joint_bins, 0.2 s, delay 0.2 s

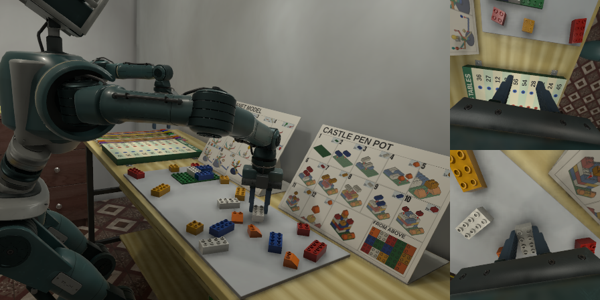R joints 97 56 -115 87 -85 71 -20, 495 -351 34, 0 0 -100, 76 -65 0, 30. L joints 99 52 -92 109 97 -93 -38, 433 216 163, 0 0 -100, -100 10 0, 48. Torso joints 308. Base. Camera -106 -1029 441, 55 80 -26, 83 -55 8

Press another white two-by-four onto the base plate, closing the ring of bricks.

131 114 134 130 132 135 129 1 128 128 128 128 128 128 128 112 128 128 128 128
